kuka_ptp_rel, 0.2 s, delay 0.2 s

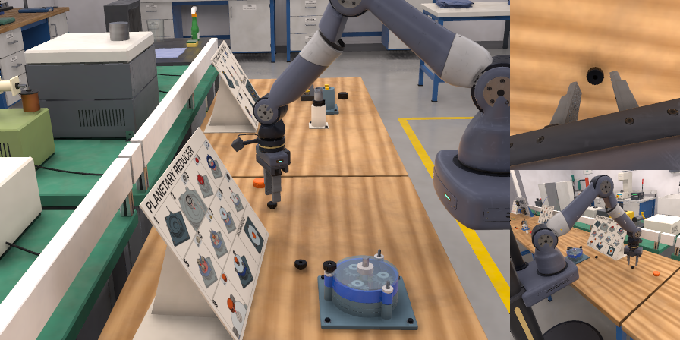R joints 19 64 75 0 41 -41, 543 -168 42, 0 1 -100, 36 -93 -1, 42. Torso joints 595. Base. Camera 526 1256 655, 4 -93 -36, -100 -3 -3

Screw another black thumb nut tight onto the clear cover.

PTP_REL {A1 0.03, A2 0.51, A3 -0.08, A4 0.00, A5 -0.43, A6 -0.03}
